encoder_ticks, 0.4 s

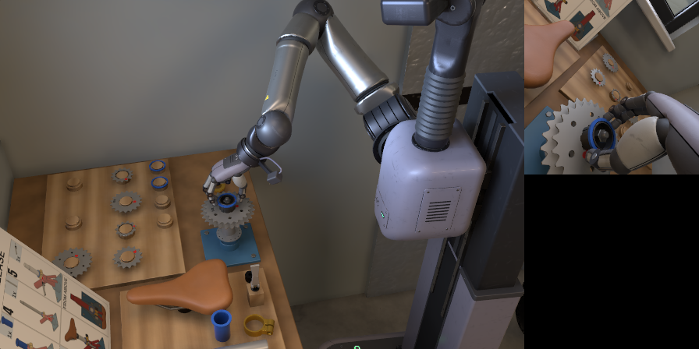R joints 143 45 47 134 -105 -64 91, 430 -94 151, 1 -4 -100, 100 -6 1, 38, tips 13 15 105, 20 65 105, 5 65 106, -8 35 52. Torso joints 699. Base. Camera 459 861 1044, -8 -75 -65, -99 11 -1
3673,2559,2584,3577,848,1324,3084,38,13,15,105,20,65,105,5,65,106,-8,35,52,699,0,0,2048

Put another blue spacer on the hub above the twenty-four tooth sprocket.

3659,2555,2575,3583,822,1330,3105,23,13,19,104,20,63,105,5,63,105,-8,35,52,699,0,0,2048
